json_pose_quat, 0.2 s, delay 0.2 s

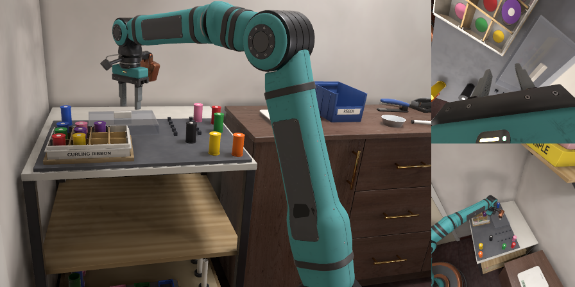R 792 218 130, 0 0 -100, 86 51 0, 50. Camera -419 592 481, 81 -47 -35, -48 -88 6
{"arm": {"position": [0.792, 0.218, 0.130], "rotation": [0.001, -0.497, -0.868, -0.002], "gripper": 0.050}}

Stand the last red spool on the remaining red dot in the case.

{"arm": {"position": [0.810, 0.101, 0.128], "rotation": [-0.001, -0.497, -0.867, -0.001]}}
